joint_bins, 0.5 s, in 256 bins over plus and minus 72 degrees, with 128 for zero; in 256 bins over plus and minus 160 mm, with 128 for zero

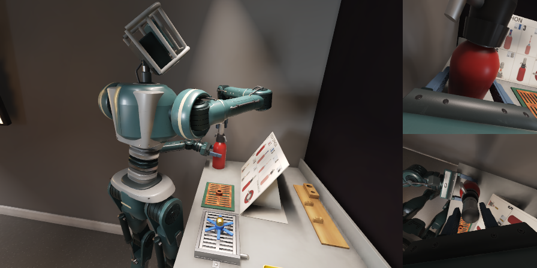R joints 100 32 -94 93 -82 91 8, 482 -125 273, 0 -1 -100, 80 -60 0, 44. L joints 21 6 -41 80 -97 32 -68, 486 -129 99, 36 -92 -18, -93 -36 0, 83. Torso joints 502. Base. Camera -500 -574 573, 81 49 -31, 52 -85 4

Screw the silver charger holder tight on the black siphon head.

128 128 128 127 128 128 125 63 128 128 128 128 128 128 128 169 128 128 128 128
